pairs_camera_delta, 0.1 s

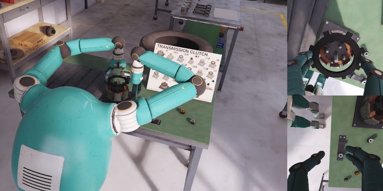R -43 0 1354, -8 81 58, 16 -56 81, 52, tips 0 -35 145, 12 34 146, -12 35 147. L -154 -89 1551, -8 83 56, 99 0 13, 112, tips 0 69 146, 12 -60 146, -12 -60 147. Base. Camera 945, 8 -82 -57

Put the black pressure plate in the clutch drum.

R: position x=+0 y=+0 z=+0 grip=-1 thumb thumb_x=+0 thumb_y=+0 thumb_z=+0 index index_x=+0 index_y=+1 index_z=+0 middle middle_x=+0 middle_y=+0 middle_z=+0 | L: position x=-1 y=+7 z=+5 rotation rx=+0.2 ry=+0.2 rz=-0.3 grip=-14 thumb thumb_x=+0 thumb_y=-25 thumb_z=+4 index index_x=+0 index_y=+21 index_z=+1 middle middle_x=+0 middle_y=+23 middle_z=+1 | base forward=+0 left=+0 turn_left=+0.0
